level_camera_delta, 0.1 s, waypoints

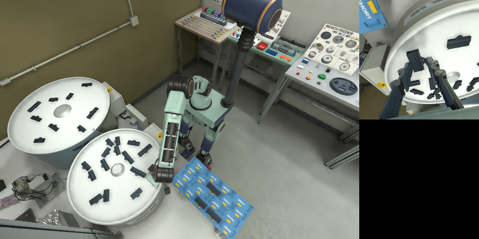R -166 932 291, -31 91 27, -66 0 -75, 37. Base. Camera 1011, -2 82 57, 100 3 0

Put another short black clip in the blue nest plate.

R584508470500502499495 B501499500
